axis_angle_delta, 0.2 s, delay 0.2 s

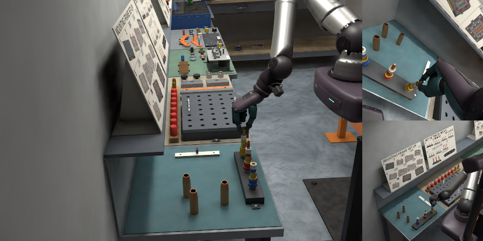R 382 -52 138, 0 0 -100, 100 -7 0, 0, tips 14 39 124, 17 57 126, 6 45 70, -10 42 62, -21 41 56. Base. Camera 650 1075 753, -4 -89 -45, -100 8 -6

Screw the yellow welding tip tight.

position: 0.0 0.1 0.0; rotation: 0.25 0.69 0.68 0.1; gripper: 0.4; thumb: -0.1 -0.6 0.0; index: 0.2 0.5 -0.1; middle: 0.0 0.0 -0.1; ring: 0.0 0.0 0.0; little: 0.0 0.0 0.0
base: 0.0 0.0 0.0
